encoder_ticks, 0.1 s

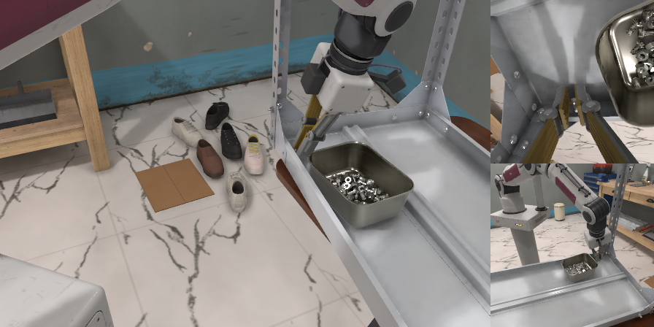R joints -66 67 54 -158 -63 21, 217 651 771, -31 10 -94, 52 -82 -26, 10. Camera 351 -5 1194, -28 77 -57, 94 35 0
1303,2813,2661,245,1330,2288,10

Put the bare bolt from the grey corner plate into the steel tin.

1306,2789,2706,255,1382,2266,7
